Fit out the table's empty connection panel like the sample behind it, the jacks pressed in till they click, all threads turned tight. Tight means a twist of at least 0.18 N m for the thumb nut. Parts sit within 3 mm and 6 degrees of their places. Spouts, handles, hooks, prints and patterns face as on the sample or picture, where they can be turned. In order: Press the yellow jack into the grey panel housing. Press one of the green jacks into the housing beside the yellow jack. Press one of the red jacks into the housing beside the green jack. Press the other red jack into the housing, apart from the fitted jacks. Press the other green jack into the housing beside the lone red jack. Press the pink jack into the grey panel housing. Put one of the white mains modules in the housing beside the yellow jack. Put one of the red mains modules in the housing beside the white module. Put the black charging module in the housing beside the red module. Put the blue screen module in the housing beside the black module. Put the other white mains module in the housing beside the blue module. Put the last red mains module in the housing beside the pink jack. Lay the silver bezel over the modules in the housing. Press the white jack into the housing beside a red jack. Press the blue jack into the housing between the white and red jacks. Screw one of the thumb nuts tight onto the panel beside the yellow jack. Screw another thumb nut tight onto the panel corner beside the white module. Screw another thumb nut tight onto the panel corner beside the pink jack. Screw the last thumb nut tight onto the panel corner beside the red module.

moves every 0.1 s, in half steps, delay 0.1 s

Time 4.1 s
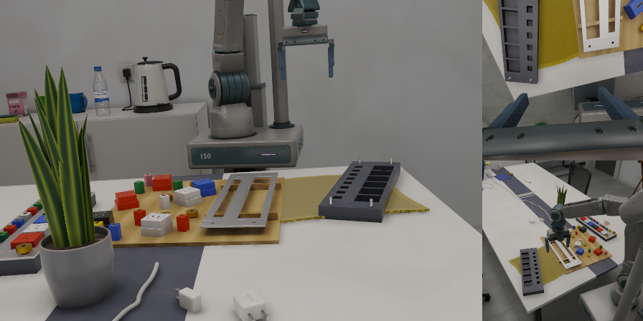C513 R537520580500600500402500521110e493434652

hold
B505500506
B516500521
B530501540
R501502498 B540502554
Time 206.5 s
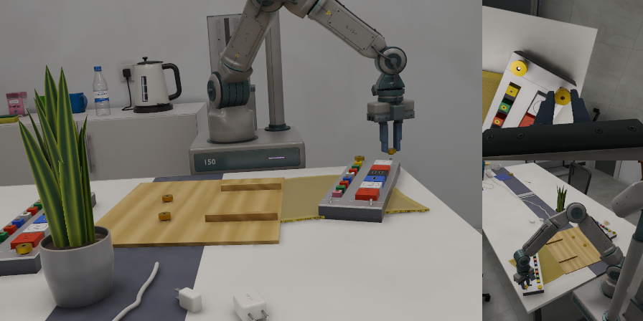C513 R589571577500600500597500523024e519462590

R498510499
R500510500
R500510500
R500508500
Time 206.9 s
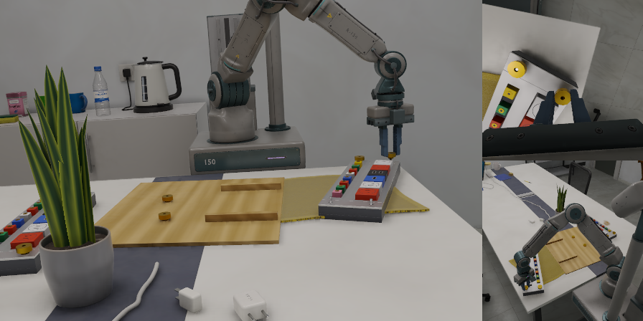C513 R589574577500600500597500522024e519463589

R500508500
R500508500
hold
hold
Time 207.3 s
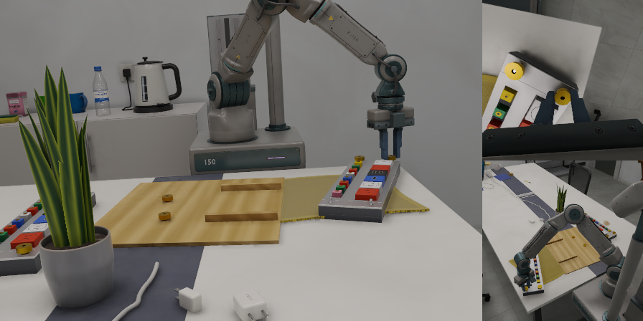C513 R589575577499600500597501522024e520464588

R500502500500542500500
R502502499500584500500
R502502499500608500500
R502502499500610500500
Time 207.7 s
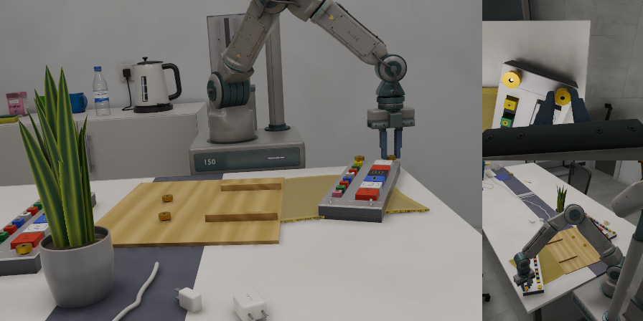C513 R589575577500600500600500495024e522462591

R502502499500610500500
R502502499500610500500
R502502499500610500500
R500502500500610500500
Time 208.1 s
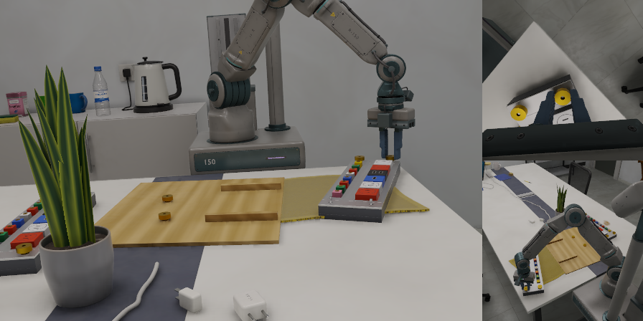C513 R589575577500600500568500427024e526459597

R499502498500610500500
R499502498500610500500
R499502498500610500500
R499502498500608500500
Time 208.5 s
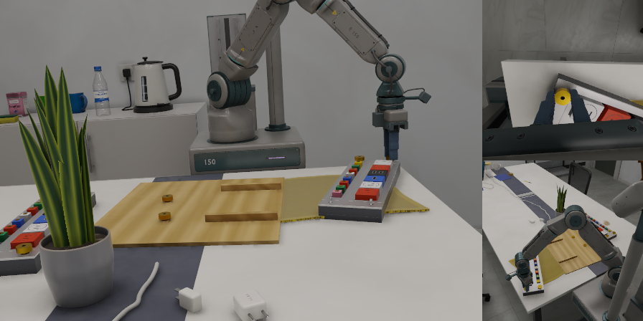C513 R589575576500600500498500400024e530458604

R500502500500608500500
R500502500500610500500
R500502500500610500500
R500502500500610500500e525500537
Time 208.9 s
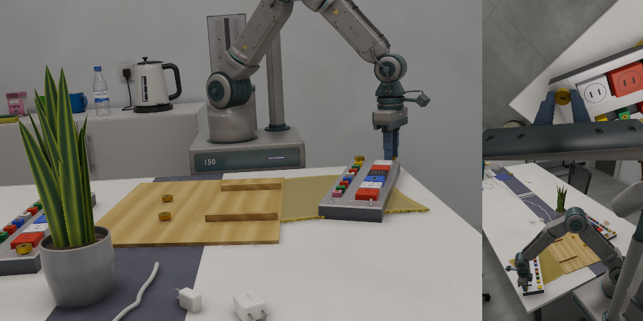C513 R589575576500600500429500430024e534457610

R500502500500610500500
R500502500500610500500
R498502501500608500500
R498502501500608500500
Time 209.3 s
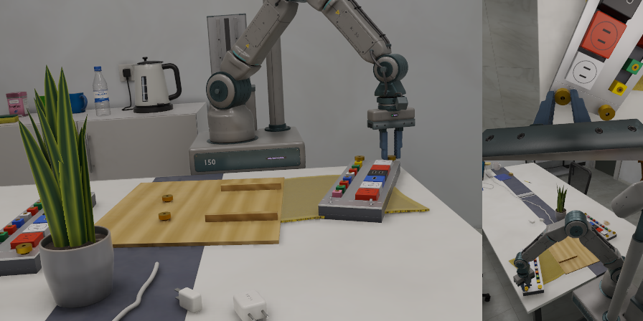C513 R589575576500600500400500500024e539457617

R498502501500610500500
R500502500500610500500
R500502500500610500500
R500502500500602500510
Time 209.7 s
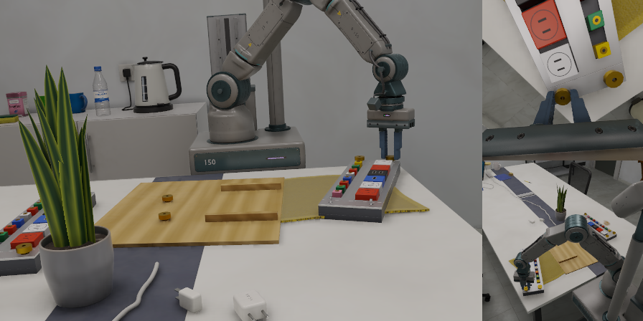C513 R589575576500600500428500569024e543458623

R500502500500566500500
R500502500500528500500
hold
R498498501500492500500
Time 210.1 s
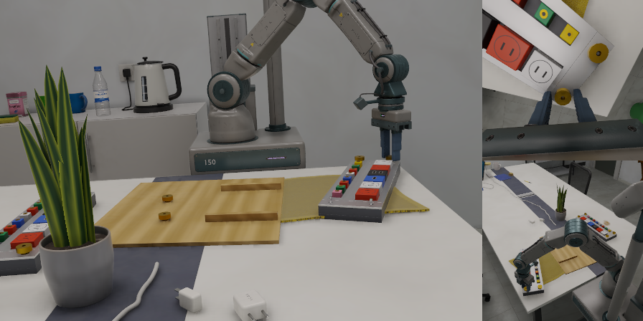C513 R589576576500600500469500595034e546459627

R500492500500456500500
R500488500500416500500
R502490499500394500500
R500496500500390500500
